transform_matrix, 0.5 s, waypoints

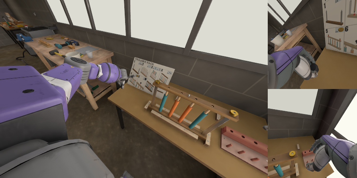R 465 -251 376, 19 23 -95, 77 -64 0, 44, tips 15 17 124, 24 76 125, 6 76 126, -10 40 66. L 511 501 112, 1 0 -100, -49 -87 0, 24, tips 16 -27 124, 24 -66 125, 6 -65 125, -10 -43 56. Base. Head 37 44. Camera 85 49 666, 58 43 -70, 60 -80 0
right matrix: 0.615 0.765 0.192 0.465 0.730 -0.644 0.228 -0.251 0.298 0.000 -0.955 0.376; gripper: 0.044; thumb: 0.015 0.017 0.124; index: 0.024 0.076 0.125; middle: 0.006 0.076 0.126; ring: -0.010 0.040 0.066
left matrix: 0.874 -0.485 0.006 0.511 -0.485 -0.874 0.001 0.501 0.005 -0.004 -1.000 0.112; gripper: 0.024; thumb: 0.016 -0.027 0.124; index: 0.024 -0.066 0.125; middle: 0.006 -0.065 0.125; ring: -0.010 -0.043 0.056
base: 0.000 0.000 0.000
head: 0.638 0.770

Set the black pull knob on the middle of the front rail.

right matrix: 0.614 0.765 0.193 0.465 0.730 -0.644 0.228 -0.252 0.299 0.001 -0.954 0.376; gripper: 0.045; ring: -0.010 0.041 0.065
left matrix: 0.911 -0.412 -0.001 0.570 -0.412 -0.911 -0.005 0.363 0.001 0.005 -1.000 0.245; gripper: 0.009; thumb: 0.017 -0.042 0.120; index: 0.023 -0.059 0.123; middle: 0.006 -0.058 0.122; ring: -0.010 -0.042 0.056
